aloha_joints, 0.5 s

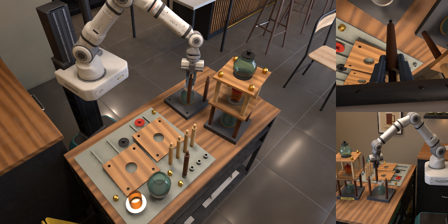R joints -28 34 92 -21 55 -80, 600 214 247, 15 -26 -96, 87 50 0, 21. Torso joints 545. Camera 1094 -644 1082, -40 55 -73, 79 61 2
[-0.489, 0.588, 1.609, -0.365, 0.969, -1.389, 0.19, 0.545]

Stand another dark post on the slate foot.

[-0.469, 0.635, 1.636, -0.387, 0.893, -1.374, 0.00, 0.545]
